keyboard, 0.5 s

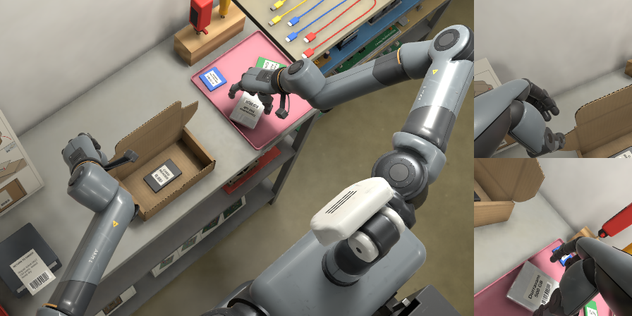R 199 1485 790, 1 100 0, -86 1 50, 55, tips 17 -2 124, 28 95 125, 6 44 75, -13 40 67. L -150 1340 557, 26 94 23, 67 0 -74, 29, tips 16 -24 123, 26 -70 125, 6 -70 124, -13 -41 67. Camera 1544, 10 92 39, 99 -11 0

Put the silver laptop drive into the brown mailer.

R> d2 f3 w2 e2
